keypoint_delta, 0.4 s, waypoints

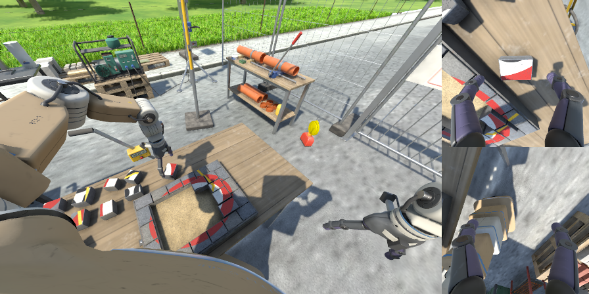R 380 478 90, 0 100 0, 88 0 -47, 126, tips 0 -74 146, 0 74 147. L -265 593 436, 0 100 -1, 6 1 100, 112, tips 0 65 146, 0 -64 147. Base. Camera 1484, 0 73 68, 100 0 0

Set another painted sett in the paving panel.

R500500500t500500500i500500500 L501505499500499497500500506t500497500i500502500 B500501500
